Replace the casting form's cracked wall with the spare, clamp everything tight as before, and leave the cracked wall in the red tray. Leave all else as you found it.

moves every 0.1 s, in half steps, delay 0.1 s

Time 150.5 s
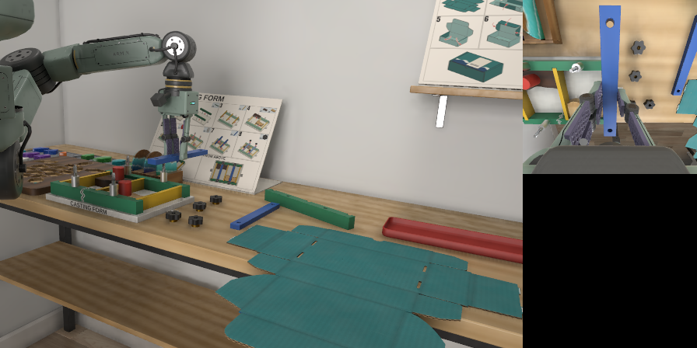C513 R457548510500600500589500454023e369506513

R596548484e589514515
R595548483502500499500e588514511
R593550484e588518506
R593554484e590522502
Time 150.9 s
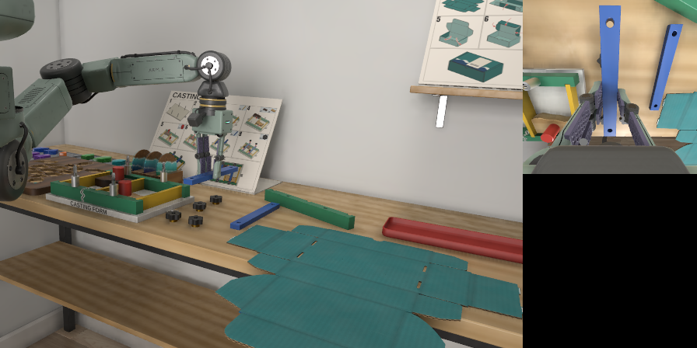C513 R478558506499600500589500454023e389509516

R576564487e571528501
R548570494e542534506
R523566497e519532508
R506548501e503522508
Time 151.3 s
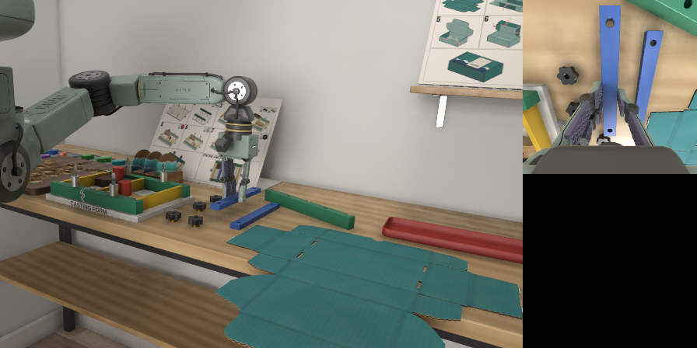C513 R489572504500600500589500454023e400515516

R500526500e498512504
R498510501e494504502
hold
hold
R500502500500500500510
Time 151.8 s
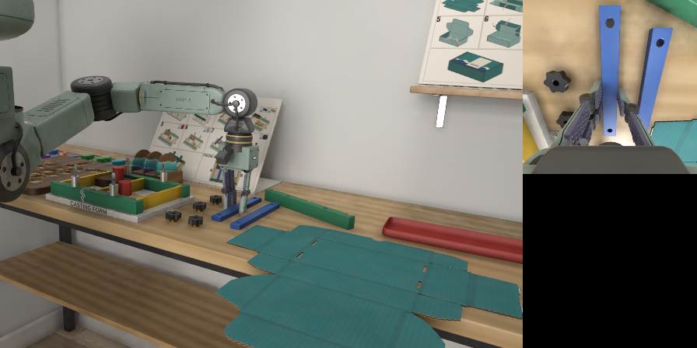C513 R489575504500600500589500454023e400517517

hold
hold
hold
R498490501
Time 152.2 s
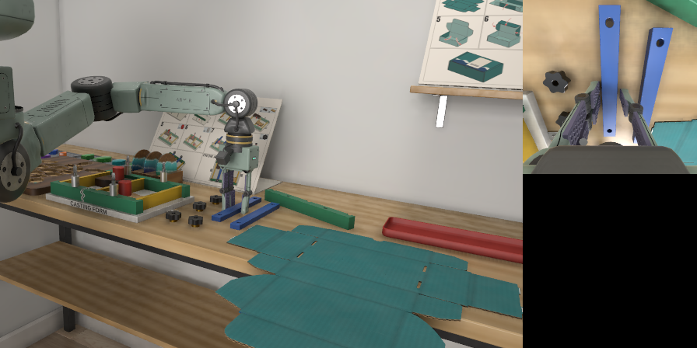C513 R489575504500600500589500454034e400517517

R498470501
R485452497
R459444489500498500500
R432444484500494500500e436464496
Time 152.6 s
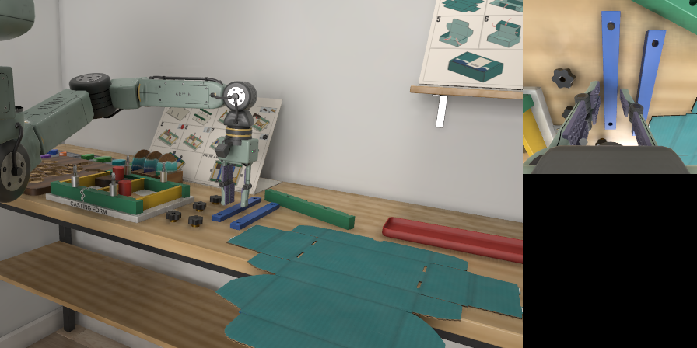C513 R487568504500600500589500454034e396513516

R414448483500490500500e420462493
R406454479498486501500e416488499
R403458478498484501500e420510503
R403458478498482501500
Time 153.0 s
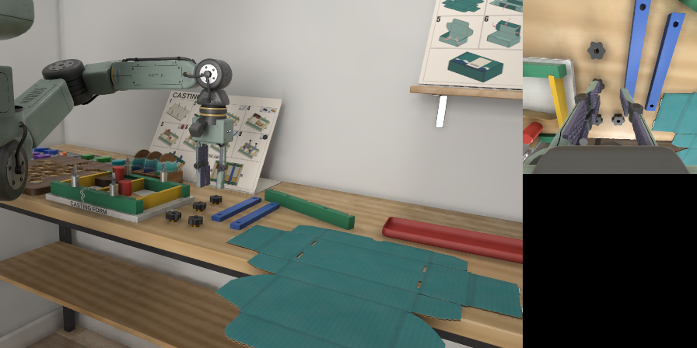C513 R472559500501600501592499460034e383509516

R403458478498482501500
R402458477500480503500
R400462478500480503500
R397468478498482501500
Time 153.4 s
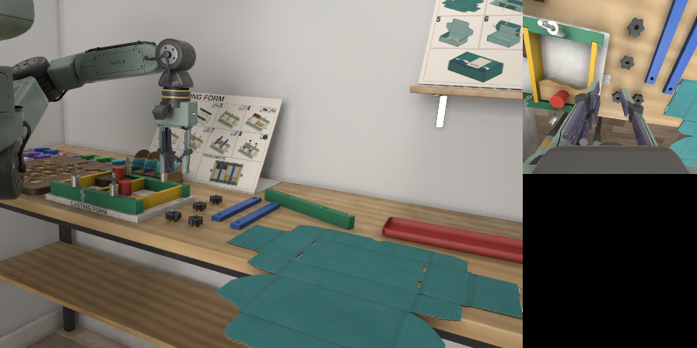C513 R451550495501600501596499472034e364508513

R395478477498484501500e402504464
R399492476497488502500e399500454
R405506477497490502500e405506451
R428524482
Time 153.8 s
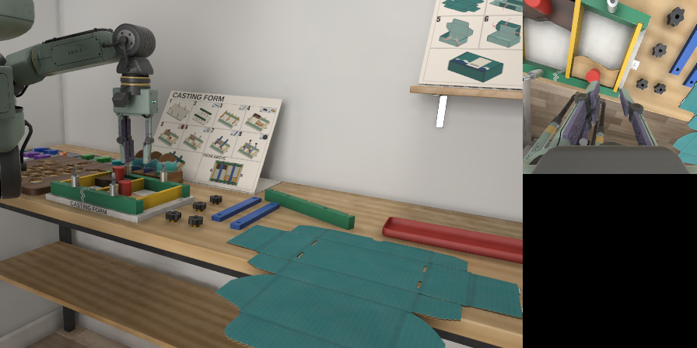C513 R427545490501600500599499484034e338509503

R461542492498496501500
R486556498
R497564500
R499560498
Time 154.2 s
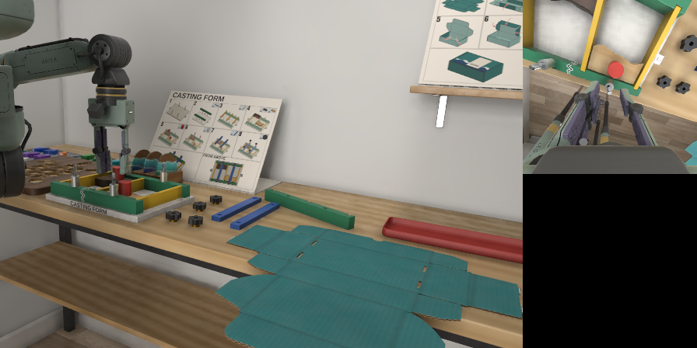C513 R420553488501600500599499487034e333514501

R500542500
R500522500
R500508500
hold
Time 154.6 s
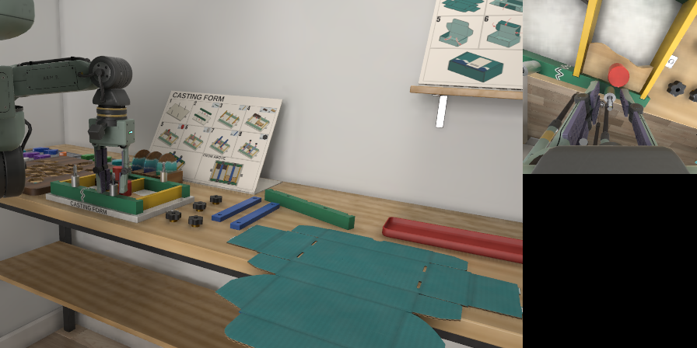C513 R420563488500600500599500487034e332518502

hold
R500500500500500500466
hold
hold
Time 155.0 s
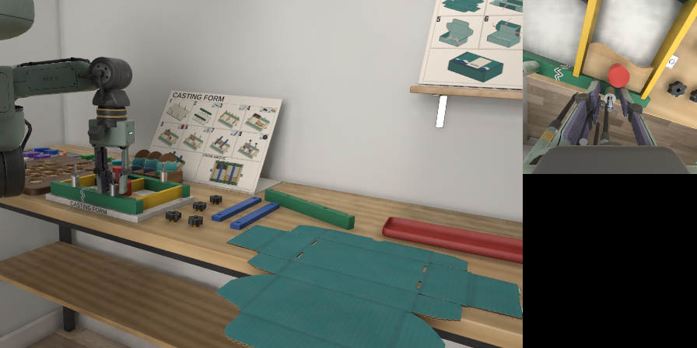C513 R420563488500600500599500487029e332518502

hold
hold
hold
hold
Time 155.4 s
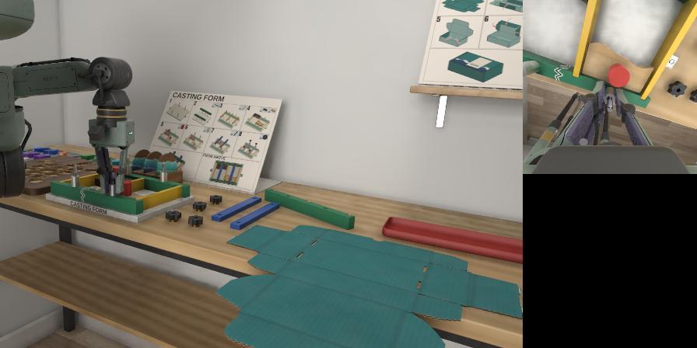C513 R420563488500600500599500487015e332518502

hold
R500496500
R500480500
R500464500
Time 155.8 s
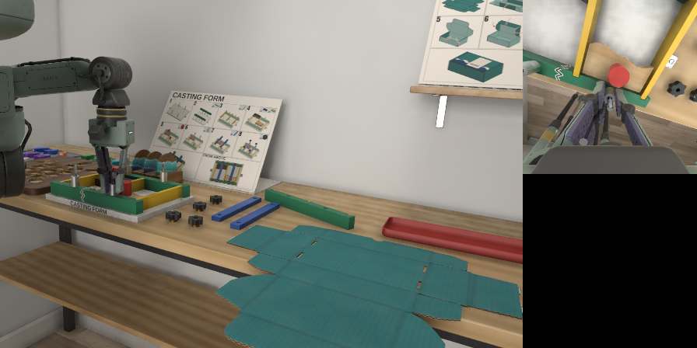C513 R420561488500600500599499487015e332517502

R500452500
R500446500e506470491
R503442500
R506446505
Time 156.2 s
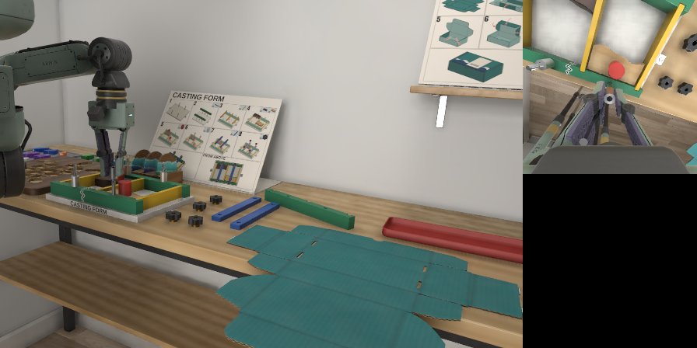C513 R420550488500600500599500487015e333512501

R530456523
R555470539
R576484550
R585494559
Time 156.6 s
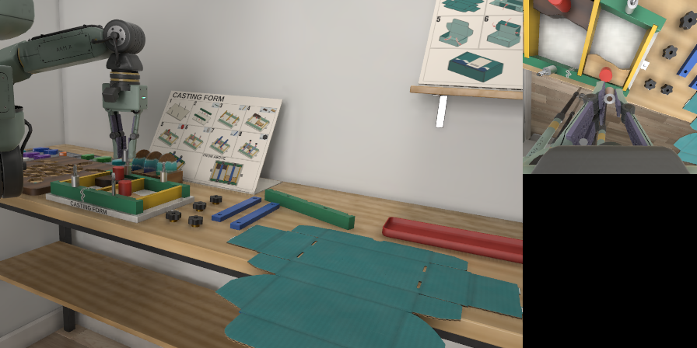C513 R428543494500600499599500487015e340508503

R591500564e582484528
R591506564e581488524
R589516561e581496524
R586528560
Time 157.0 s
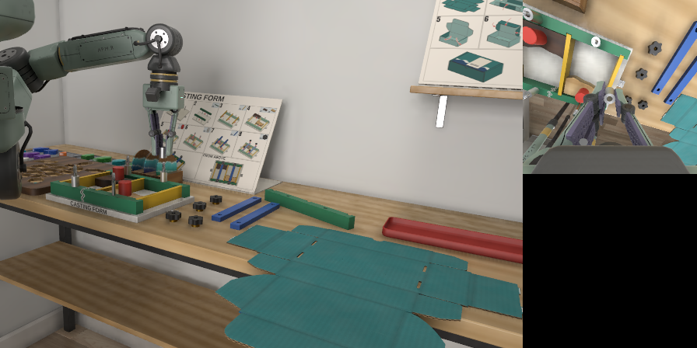C513 R449544508500600499599500487015e361504511

R585540559
R581550557
R580556555
R578554553e571524514
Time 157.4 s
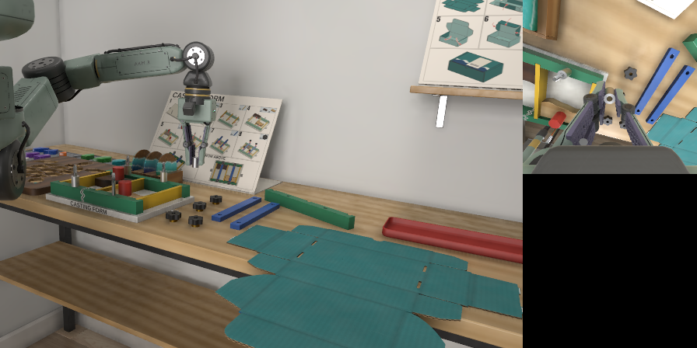C513 R466553521500600499599500487015e378510516

R578556553e573526510
R573558550e570532509
R556568540e550538510
R535570526e529534508
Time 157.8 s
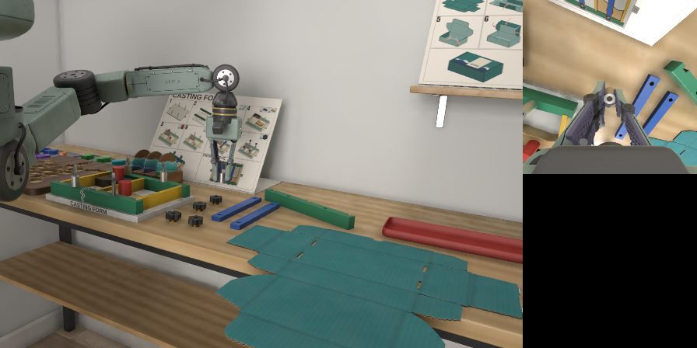C513 R480563530500600499599500487015e390514517

R517558512
R505538504
R500520500
hold
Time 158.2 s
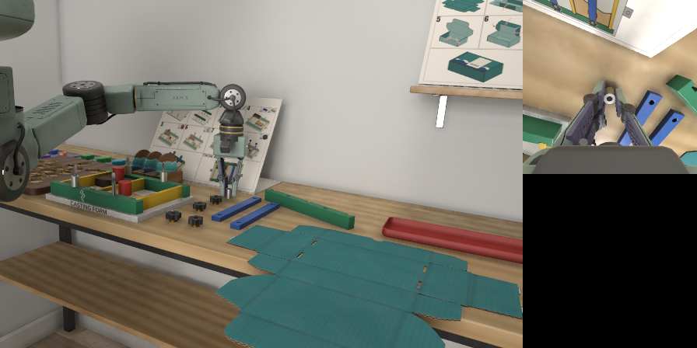C513 R483574532500600500599499487015e393520519

hold
R500502500500500500518
hold
hold
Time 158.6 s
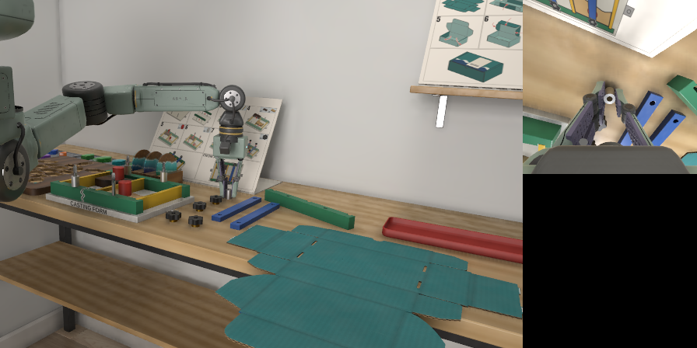C513 R483574532501600500599499487021e393520519

hold
hold
hold
R499488498
